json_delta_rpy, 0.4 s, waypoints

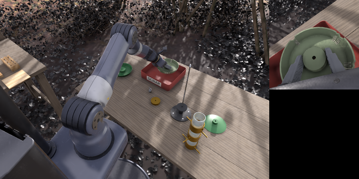R 772 -81 102, 55 -46 -70, -64 -77 1, 49. Base. Camera -187 -341 881, 61 34 -71, 43 -90 -6

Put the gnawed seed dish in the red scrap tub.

{"arm": {"position": {"x": 1.6, "y": 0.7, "z": -59.7}, "rotation": {"roll": 0.2, "pitch": -0.4, "yaw": 0.5}, "grip": 0.30}}
